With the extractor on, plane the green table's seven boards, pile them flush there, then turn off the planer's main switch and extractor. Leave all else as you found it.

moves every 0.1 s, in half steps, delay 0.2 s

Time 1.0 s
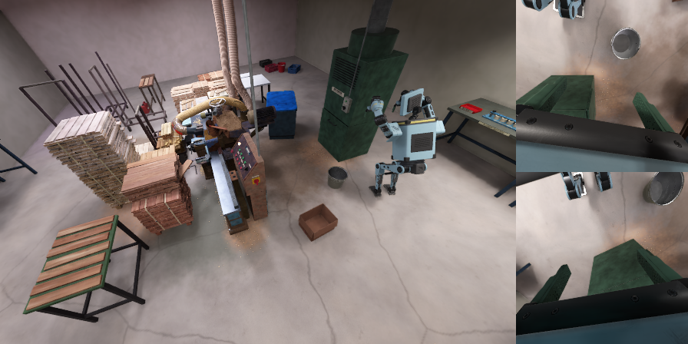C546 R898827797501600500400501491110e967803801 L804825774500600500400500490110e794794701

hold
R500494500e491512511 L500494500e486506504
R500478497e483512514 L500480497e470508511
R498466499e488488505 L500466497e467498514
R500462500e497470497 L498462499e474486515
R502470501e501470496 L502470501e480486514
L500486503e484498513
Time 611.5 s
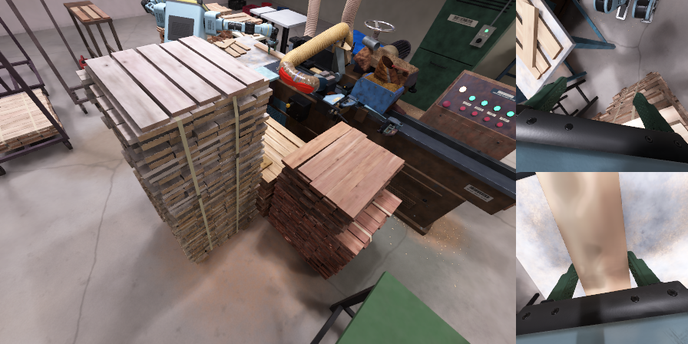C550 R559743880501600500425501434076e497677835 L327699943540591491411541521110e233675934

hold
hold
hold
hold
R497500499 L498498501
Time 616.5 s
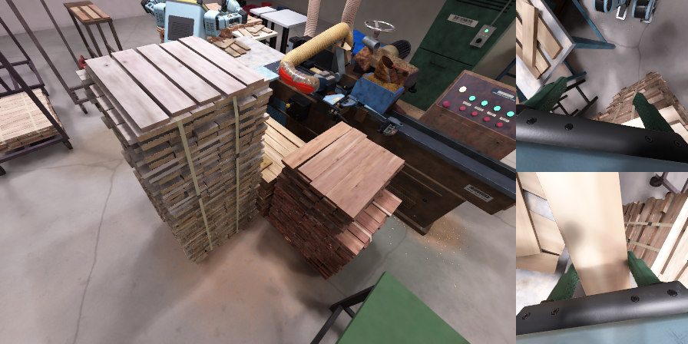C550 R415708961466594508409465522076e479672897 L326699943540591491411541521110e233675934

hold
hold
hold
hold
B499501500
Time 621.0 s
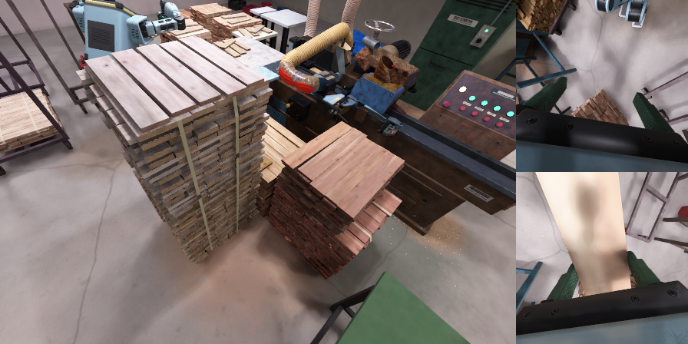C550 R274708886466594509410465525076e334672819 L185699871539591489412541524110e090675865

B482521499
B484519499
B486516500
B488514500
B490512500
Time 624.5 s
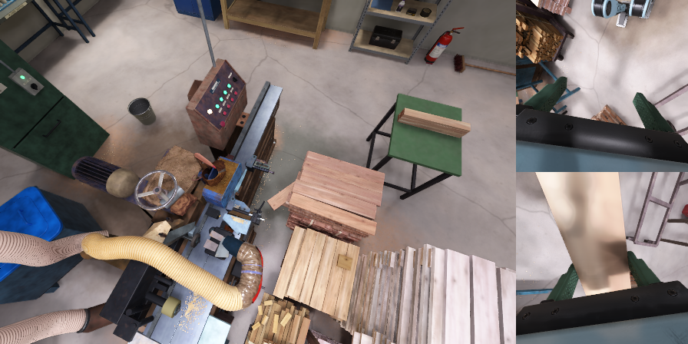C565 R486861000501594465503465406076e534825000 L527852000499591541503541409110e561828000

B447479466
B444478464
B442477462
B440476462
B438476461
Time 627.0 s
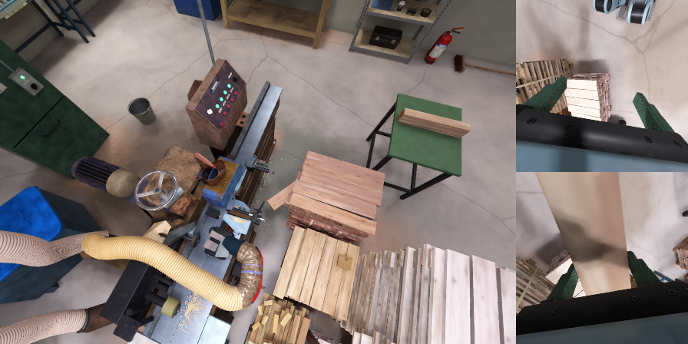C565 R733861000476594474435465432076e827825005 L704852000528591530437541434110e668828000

B440477461
B442477462
B444478464
B446478465
B449479467
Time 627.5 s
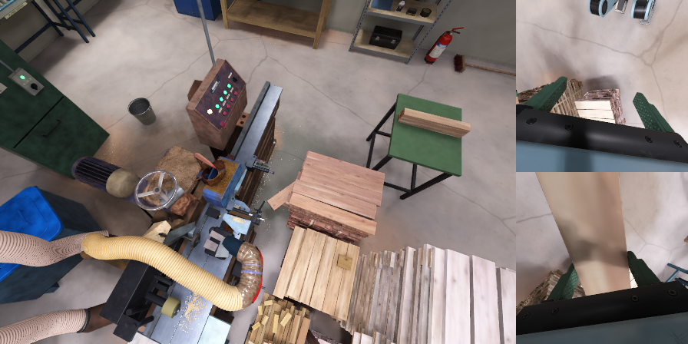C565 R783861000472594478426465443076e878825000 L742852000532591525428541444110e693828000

B451481468
B454482471
B457483472
B460484474
B464485476
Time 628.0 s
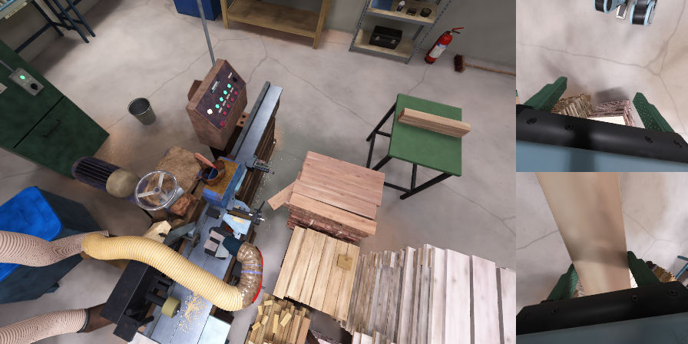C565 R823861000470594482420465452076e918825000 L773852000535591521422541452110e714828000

B467486478
B470487481
B473489483
B477490485
B480491487
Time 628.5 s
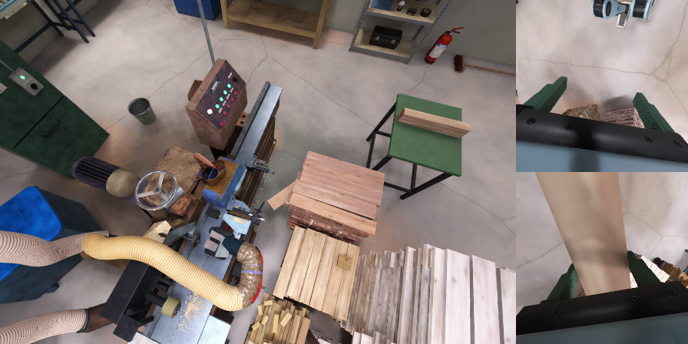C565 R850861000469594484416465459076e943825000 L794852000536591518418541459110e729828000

B483493489
B487495491
B491496494
B495498497
hold
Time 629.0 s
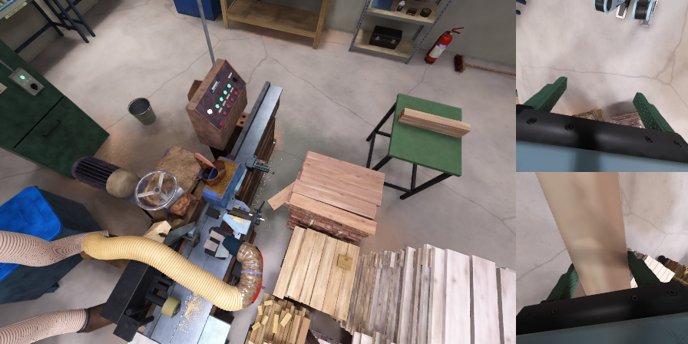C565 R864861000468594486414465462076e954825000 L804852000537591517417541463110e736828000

hold
hold
hold
hold
hold
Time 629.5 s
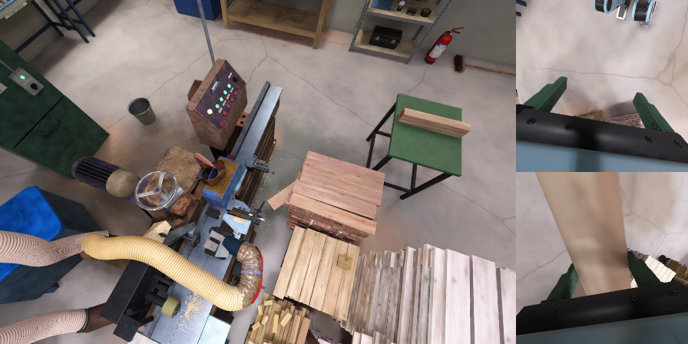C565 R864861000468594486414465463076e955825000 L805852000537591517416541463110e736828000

hold
hold
hold
B501500499
B505498493
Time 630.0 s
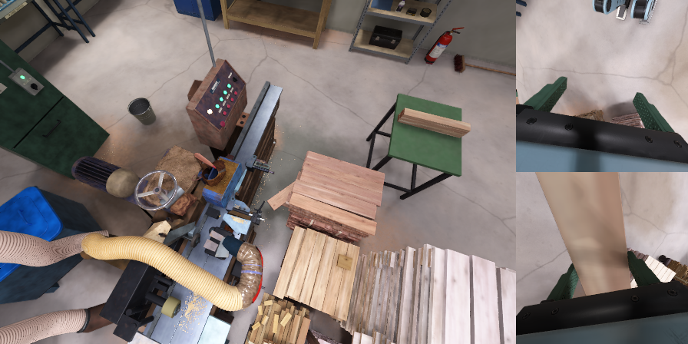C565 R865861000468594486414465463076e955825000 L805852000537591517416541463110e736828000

B511496485
B517493476
B523491468
B529489460
B534486453
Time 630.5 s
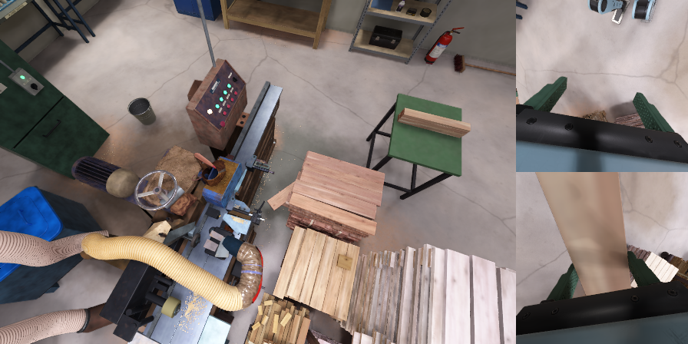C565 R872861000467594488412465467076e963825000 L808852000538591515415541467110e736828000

B539484446
B543482440
B547480434
B549478430
B553476425
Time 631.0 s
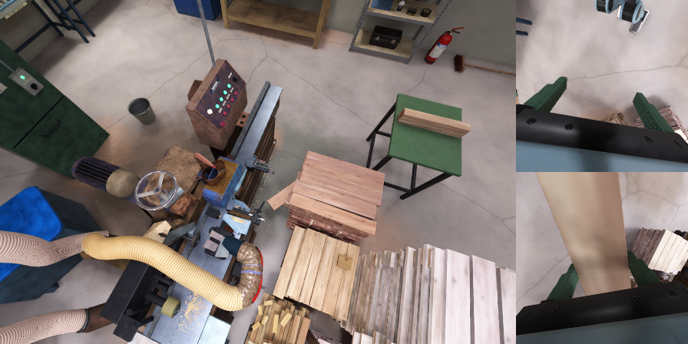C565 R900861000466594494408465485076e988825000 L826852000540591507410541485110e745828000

B555475422
B557474419
B557474418
B558474417
B559474417
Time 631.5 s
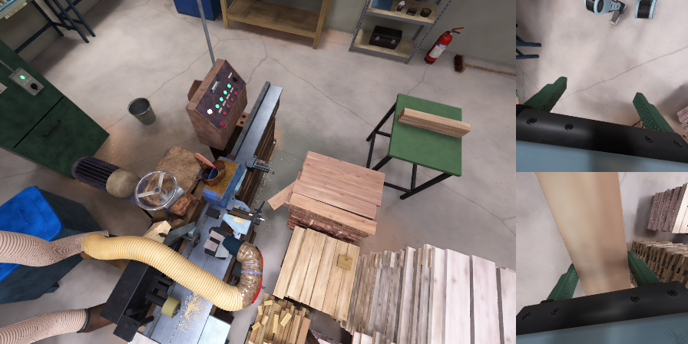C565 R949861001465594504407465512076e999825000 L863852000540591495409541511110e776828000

B558474418
B557474420
B555475422
B552477425
B549478430
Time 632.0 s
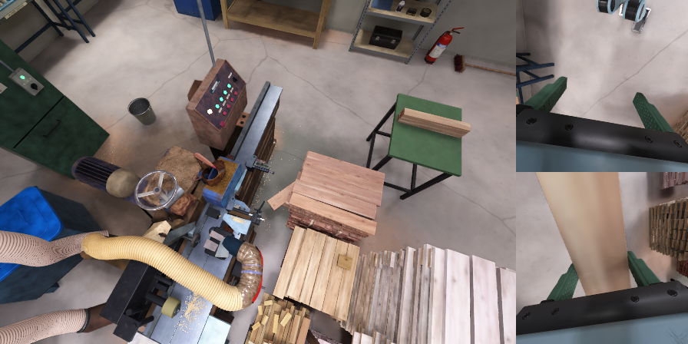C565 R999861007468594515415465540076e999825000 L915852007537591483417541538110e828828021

B546480435
B542482441
B537484447
B532487455
B527489462
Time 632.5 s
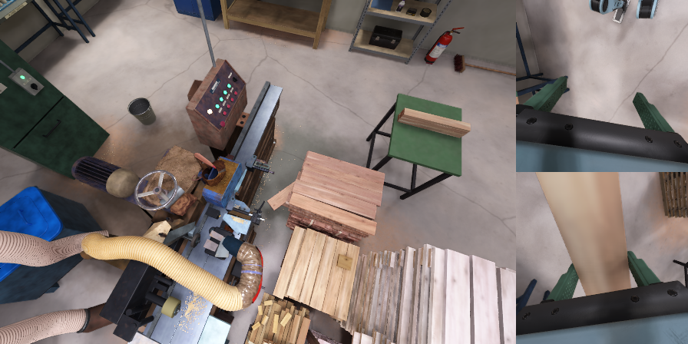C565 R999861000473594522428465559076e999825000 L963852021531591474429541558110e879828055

B522492470
B516494478
B510496486
hold
hold
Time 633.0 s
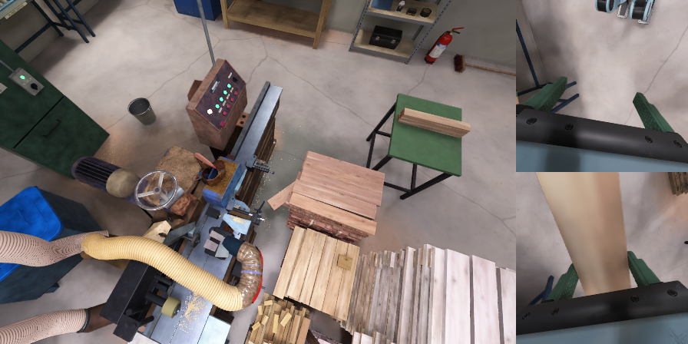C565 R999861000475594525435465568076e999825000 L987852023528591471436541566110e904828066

hold
hold
hold
hold
hold
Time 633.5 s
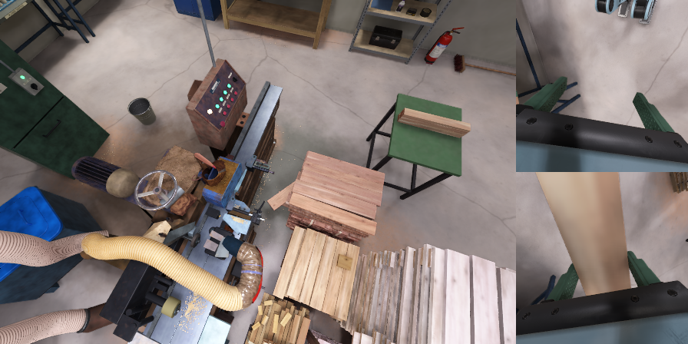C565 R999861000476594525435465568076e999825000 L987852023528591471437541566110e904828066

hold
hold
hold
B502501501
B506501502
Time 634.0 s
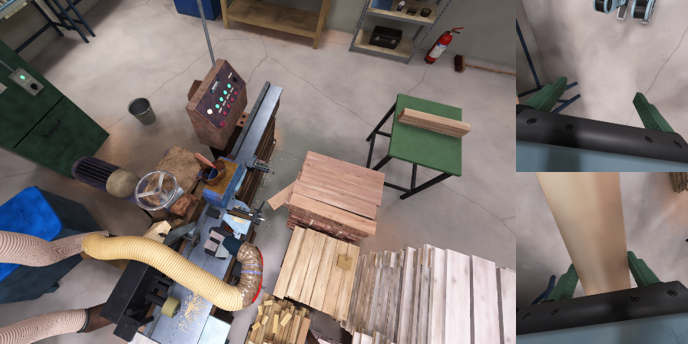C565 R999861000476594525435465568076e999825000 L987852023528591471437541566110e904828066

B510502502
B513503503
B516504504
B519505505
B523505506
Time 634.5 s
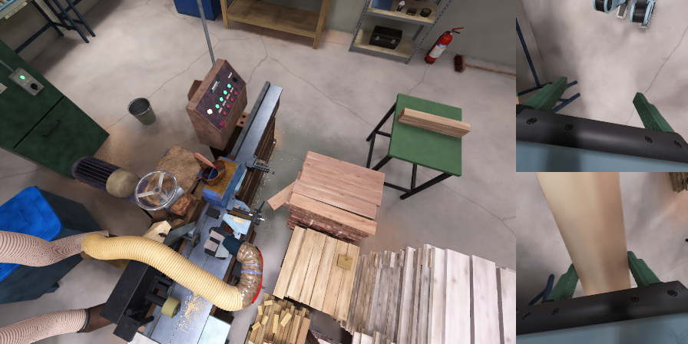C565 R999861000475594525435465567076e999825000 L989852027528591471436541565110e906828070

B527506506
B530507507
B533508508
B536508509
B539509510
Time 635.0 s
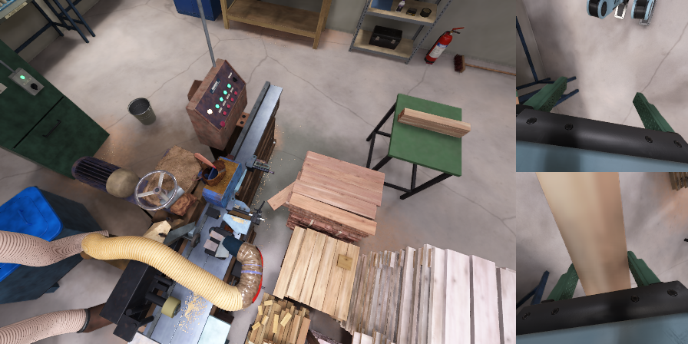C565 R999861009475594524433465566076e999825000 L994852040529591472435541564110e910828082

B541510510
B545511511
B547511512
B550512513
B553513513
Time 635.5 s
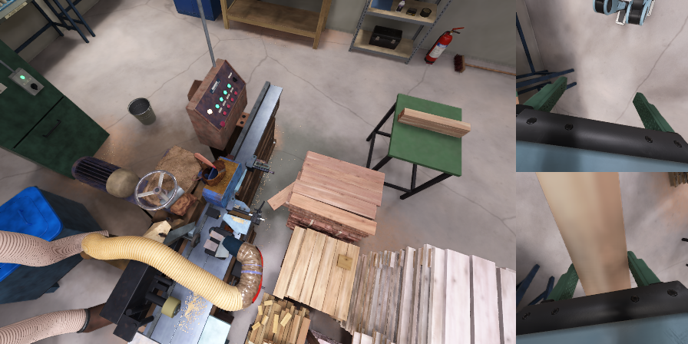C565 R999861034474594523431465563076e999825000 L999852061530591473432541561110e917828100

B555513513
B557513514
B560514515
B561515515
B563515515
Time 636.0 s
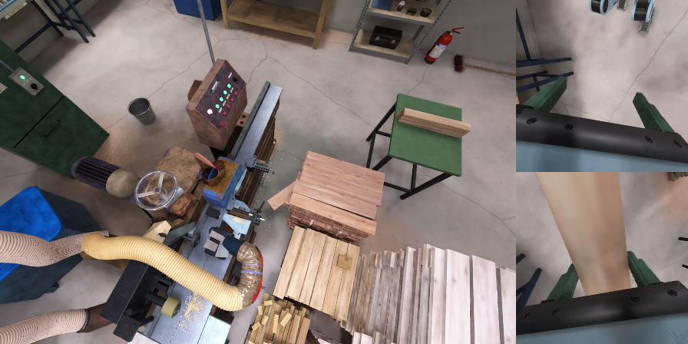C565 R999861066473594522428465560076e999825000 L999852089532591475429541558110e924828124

B565516516
B567516517
B568517517
B570517517
B571517517
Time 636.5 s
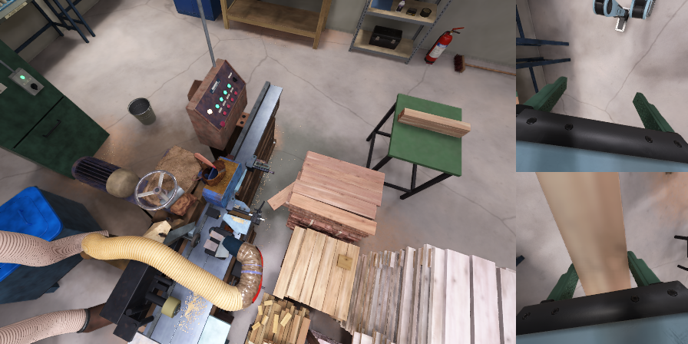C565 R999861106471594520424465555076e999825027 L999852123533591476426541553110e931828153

B572517518
B573518518
B574518518
B574518518
B574518518
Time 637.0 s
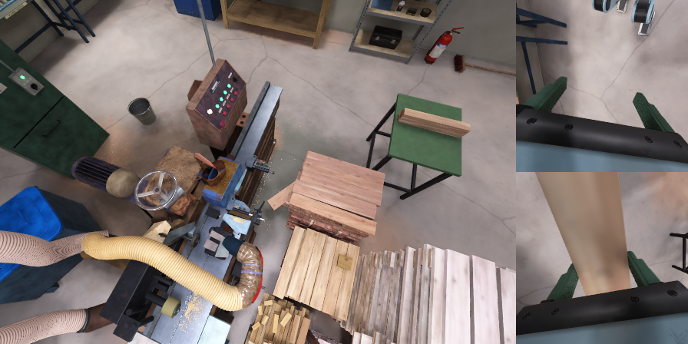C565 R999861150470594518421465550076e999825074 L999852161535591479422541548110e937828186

B574518518
B575518519
B575518519
B575518518
B574518518
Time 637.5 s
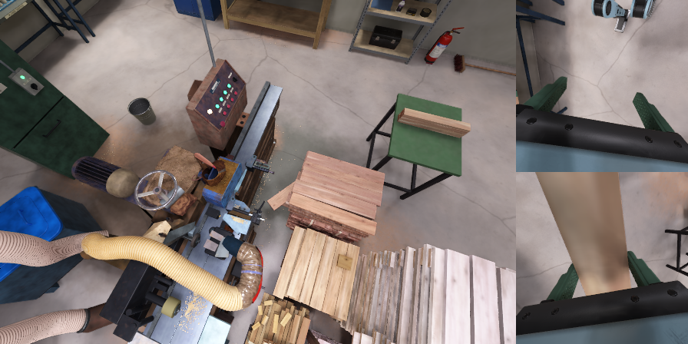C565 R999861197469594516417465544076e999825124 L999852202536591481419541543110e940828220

B574518518
B572518518
B572518518
B571517518
B570517517
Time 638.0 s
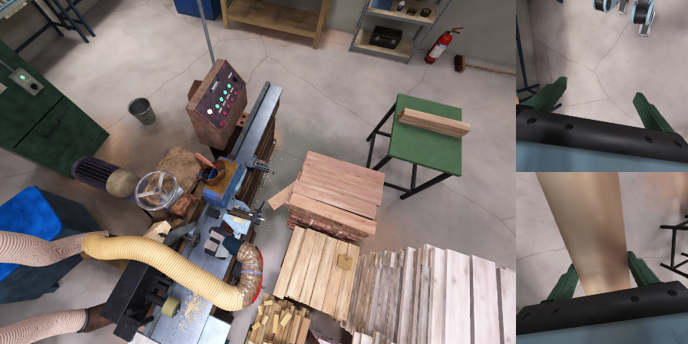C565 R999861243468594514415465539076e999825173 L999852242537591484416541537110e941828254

B569517517
B567516516
B565515516
B563515516
B562515515
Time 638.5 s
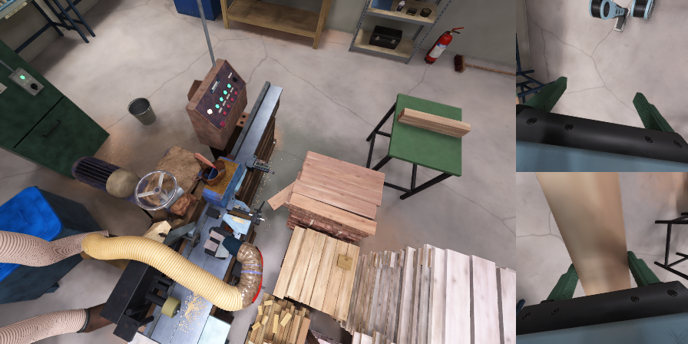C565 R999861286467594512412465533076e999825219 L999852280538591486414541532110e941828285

B560515514
B558514514
B555513514
B553513513
B550512513
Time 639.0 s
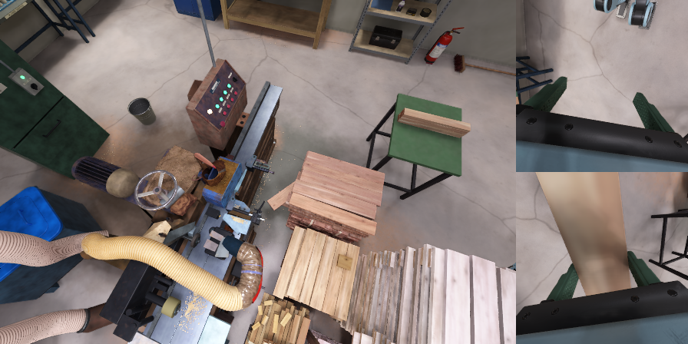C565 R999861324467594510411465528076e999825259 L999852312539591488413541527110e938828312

B547511512
B545510511
B542510510
B540510510
B536509509
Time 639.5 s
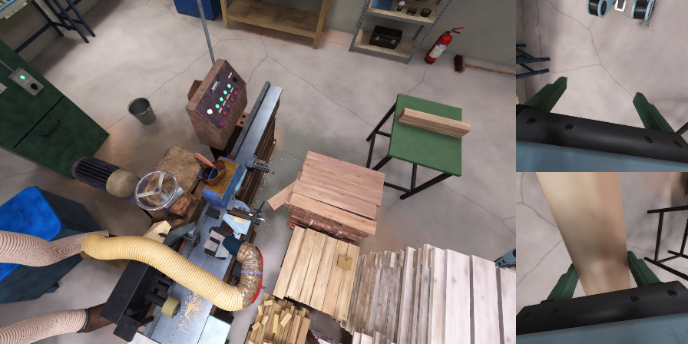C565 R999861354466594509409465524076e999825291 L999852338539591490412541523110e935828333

B533507508
B530506507
B527506506
B523506506
B520505505
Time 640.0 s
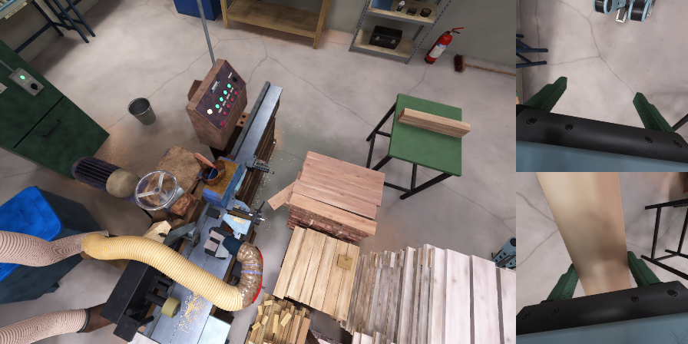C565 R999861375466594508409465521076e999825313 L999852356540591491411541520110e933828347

B517504504
B513503503
B509502503
B506501502
hold
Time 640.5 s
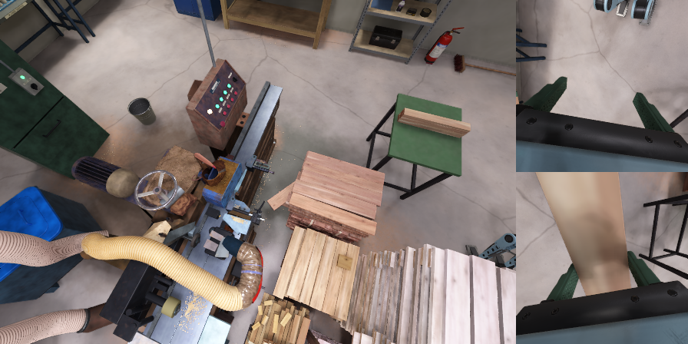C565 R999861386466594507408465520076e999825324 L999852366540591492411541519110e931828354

hold
hold
hold
hold
hold
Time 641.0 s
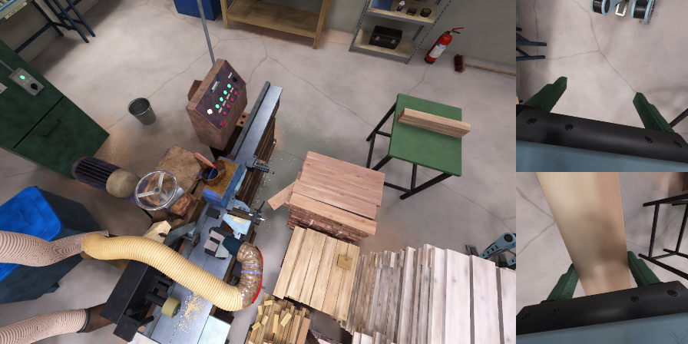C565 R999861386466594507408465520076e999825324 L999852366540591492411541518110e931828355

hold
hold
hold
hold
B503499502
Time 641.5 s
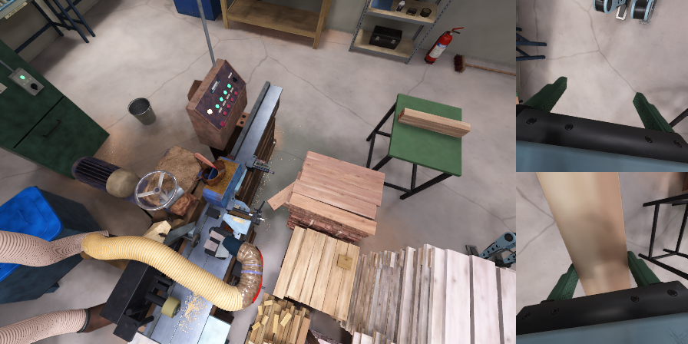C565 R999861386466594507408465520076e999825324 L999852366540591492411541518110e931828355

B507498506
B512496511
B518494516
B523493520
B527492524
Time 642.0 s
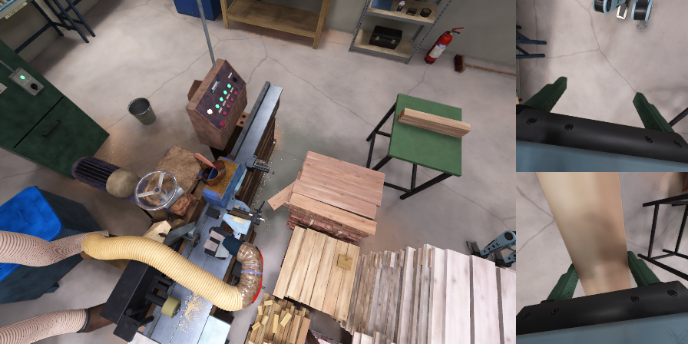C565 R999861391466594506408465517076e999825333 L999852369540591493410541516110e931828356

B532491528
B536489531
B540488535
B544487538
B549486542
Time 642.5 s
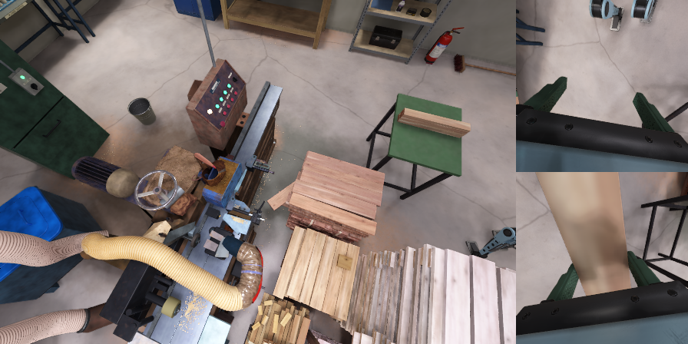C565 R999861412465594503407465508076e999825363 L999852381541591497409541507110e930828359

B552486545
B556485549
B559484551
B561483553
B563483555
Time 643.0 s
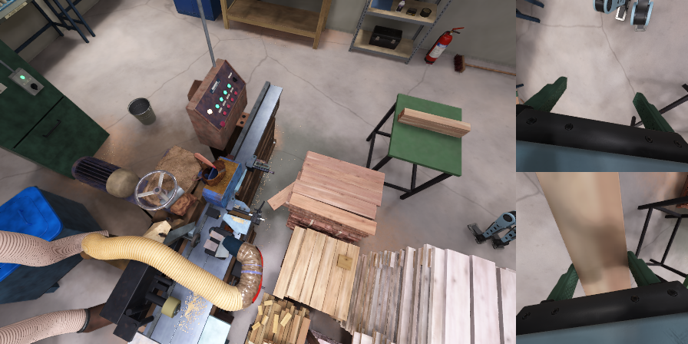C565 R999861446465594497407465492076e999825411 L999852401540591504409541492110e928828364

B566482558
B568482559
B570481561
B572481562
B572481562
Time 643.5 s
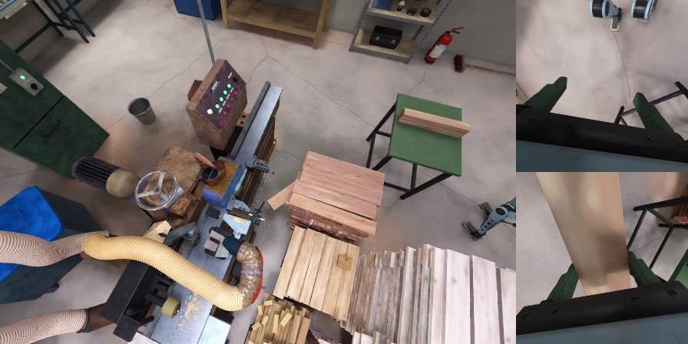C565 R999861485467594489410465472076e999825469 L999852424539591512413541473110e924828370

B572481563
B573481563
B572481562
B572481562
B571482562
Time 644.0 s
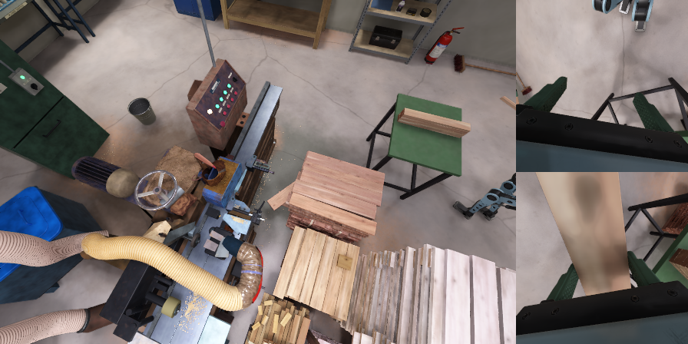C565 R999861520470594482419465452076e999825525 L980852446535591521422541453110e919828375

B570482561
B568482560
B566482557
B564482555
B562483553
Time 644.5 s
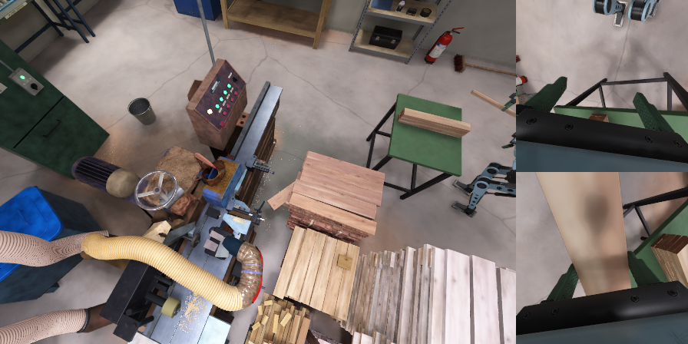C565 R988861545475594475433465435076e999825569 L956852461529591528435541436110e912828378

B559484551
B556485549
B552485546
B548486542
B544487539
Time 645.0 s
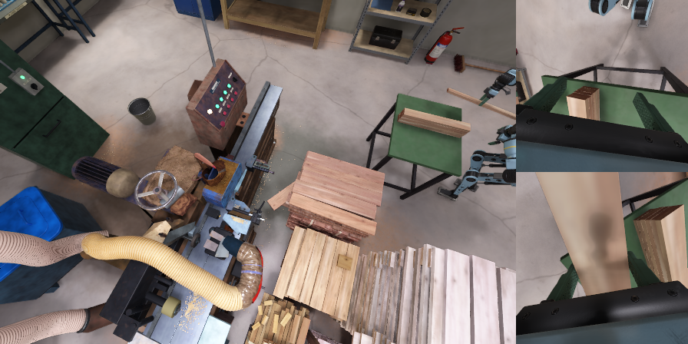C565 R948861559480594471446465423076e999825598 L933852470523591533448541425110e907828380

B540489535
B536490531
B532490527
B527491524
B522493520
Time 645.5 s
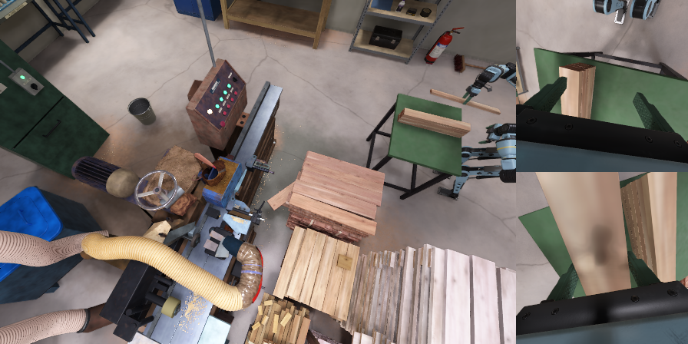C565 R920861563484594469457465417076e995825612 L916852473518591536459541419110e903828381

B517495515
B513496511
B508498507
hold
hold
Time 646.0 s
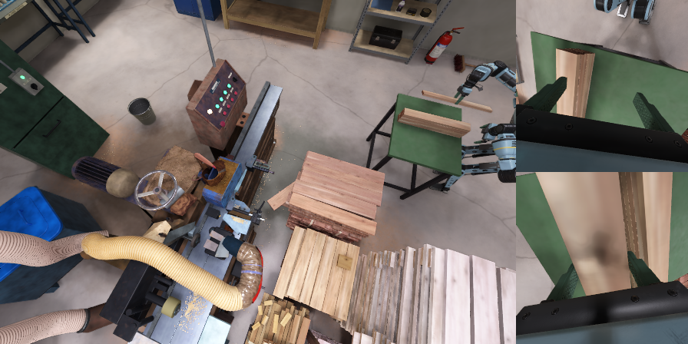C565 R907861564486594468462465414076e981825617 L908852474516591537464541416110e901828381

hold
hold
hold
hold
hold
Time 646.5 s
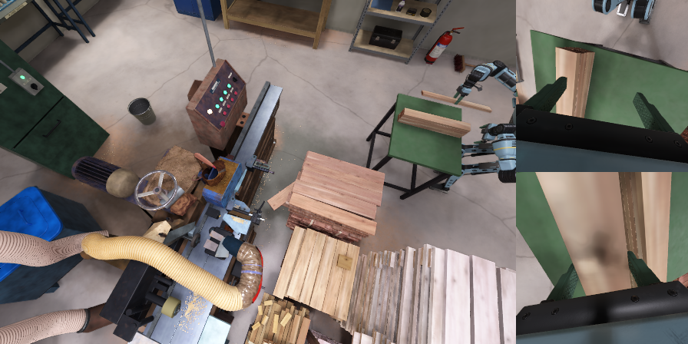C565 R906861564486594468462465414076e981825617 L908852474516591537464541416110e901828381

hold
hold
hold
hold
R480498484506500498500
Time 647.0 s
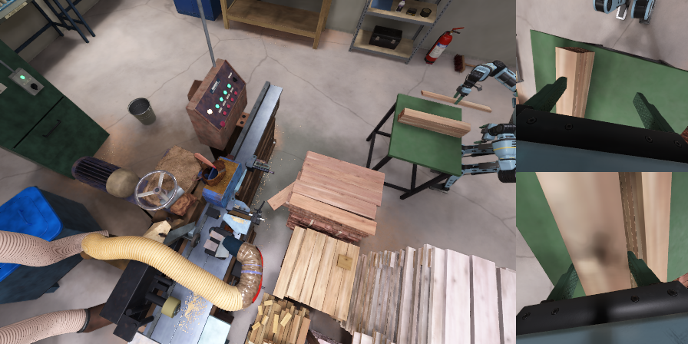C565 R906861564486594468462465414076e981825617 L908852474516591537464541416110e901828381

R457500467512498496500
R437502451516496494500
R427500445520498494500
R423500441522498492500
R423500439522498492500e414472399
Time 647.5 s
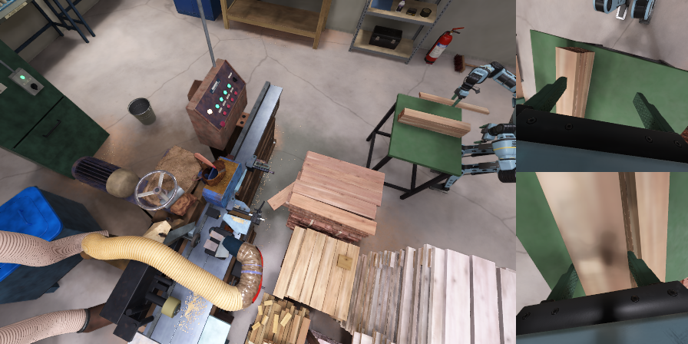C565 R896862557491597476463474411076e964822605 L908852474516591537464541416110e901828381

R423502439522496494500e418474387
R423502441520496494500e428478377
R435514451518498494500
R451524463514500498500
R476538482508500500500
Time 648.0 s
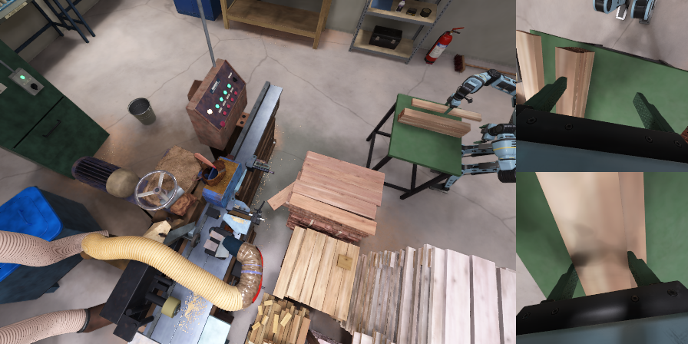C565 R876863541499600495464495407076e944817575 L908852474516591537464541416110e901828381

R492540496
R500528502
hold
hold
hold
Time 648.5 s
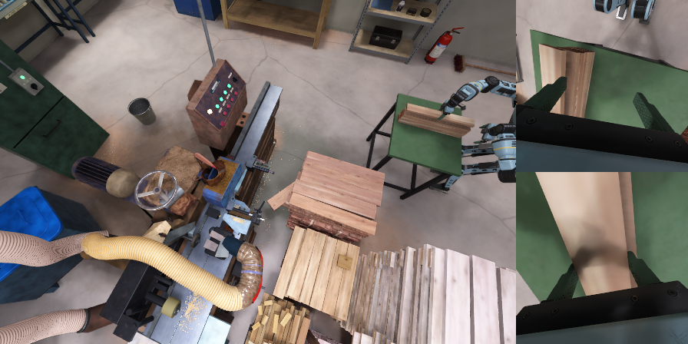C565 R871871538500600500464500407076e941821569 L908852474516591537464541416110e901828381

hold
hold
hold
hold
R492504484500498500500
